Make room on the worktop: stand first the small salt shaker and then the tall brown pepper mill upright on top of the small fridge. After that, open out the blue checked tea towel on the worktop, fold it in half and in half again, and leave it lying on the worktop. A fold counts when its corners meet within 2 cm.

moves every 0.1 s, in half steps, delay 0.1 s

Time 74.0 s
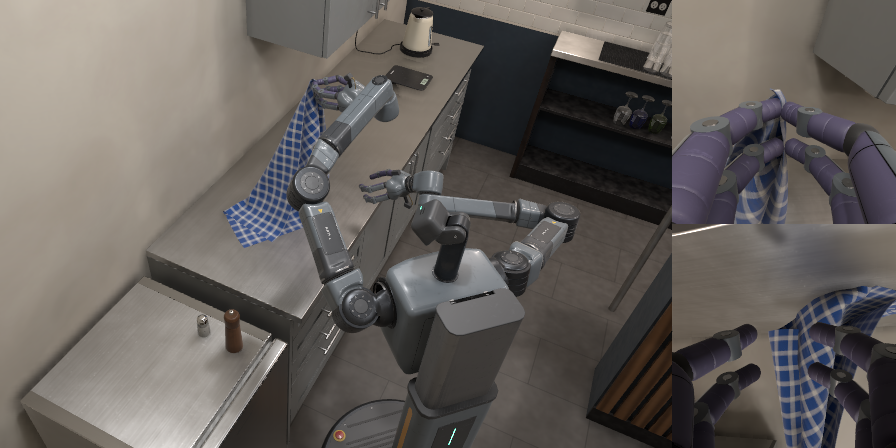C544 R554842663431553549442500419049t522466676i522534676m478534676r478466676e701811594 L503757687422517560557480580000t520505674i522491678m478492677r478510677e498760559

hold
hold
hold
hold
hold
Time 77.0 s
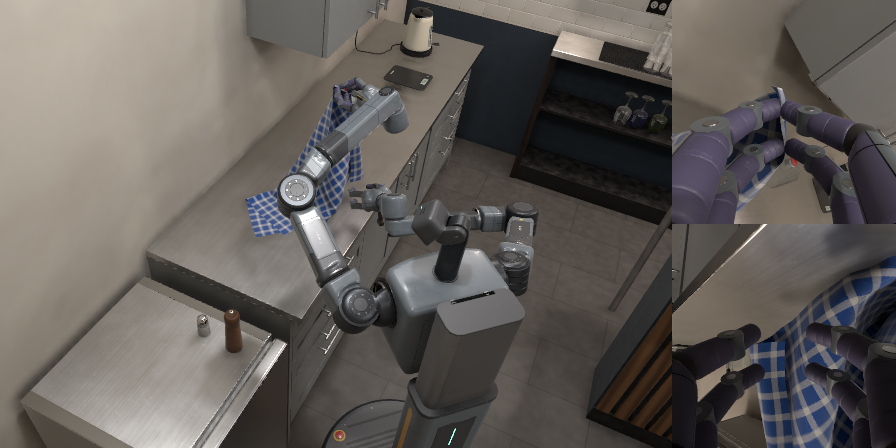C544 R547850662468553579408500462042t522469676i522531676m478531676r478470676e676823608 L524759688444517581548427549000t521505674i522491678m478492677r478510677e490766557

hold
L500498500502500499500
hold
L499500498
hold
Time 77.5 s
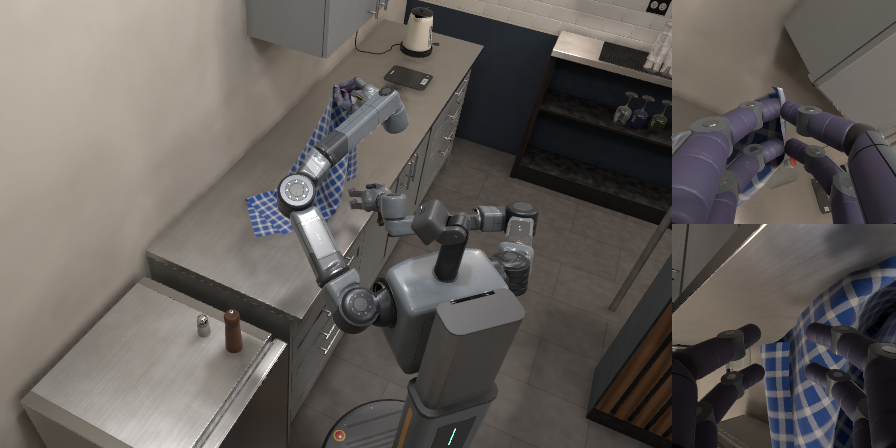C544 R547850662468553579408500462042t522469676i522531676m478531676r478470676e676823608 L524759688444517581548427548000t521505674i522491678m478492677r478510677e489766557

hold
hold
hold
hold
hold
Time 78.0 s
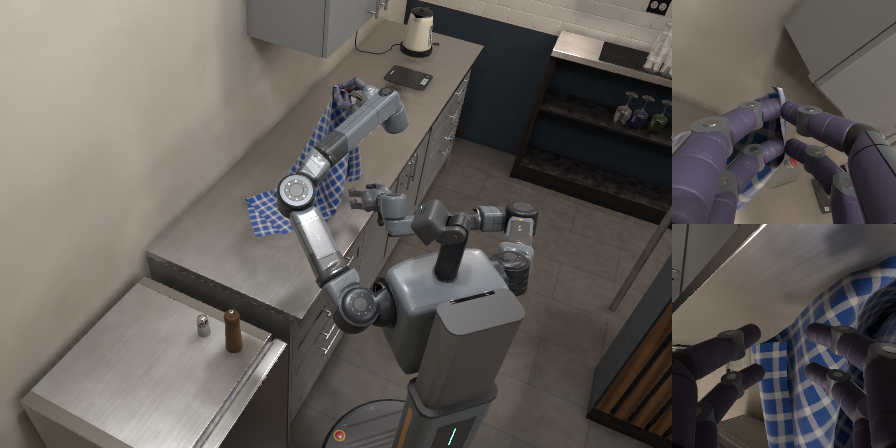C544 R547850662468553579408500462042t522469676i522531676m478531676r478470676e676823608 L524759688444517581548427548000t521505674i522491678m478492677r478510677e489766557

hold
hold
hold
hold
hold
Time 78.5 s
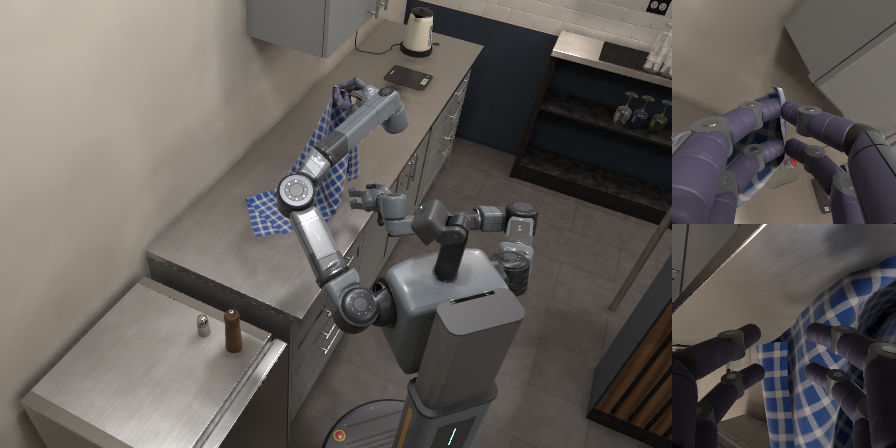C544 R547850662468553579408500462042t522469676i522531676m478531676r478470676e676823608 L524759688444517581548427548000t521505674i522491678m478492677r478510677e489766557

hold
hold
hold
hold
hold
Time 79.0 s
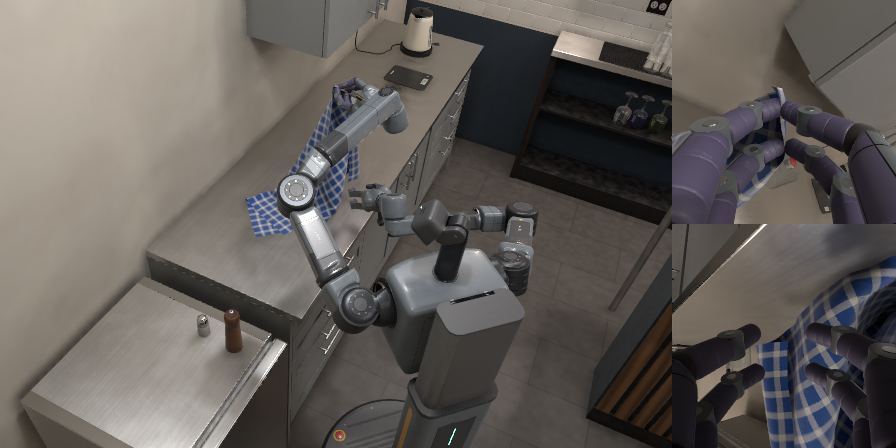C544 R547850662468553579408500462042t522469676i522531676m478531676r478470676e676823608 L524759688444517581548427548000t521505674i522491678m478492677r478510677e489766557

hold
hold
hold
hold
R495508516498508501500
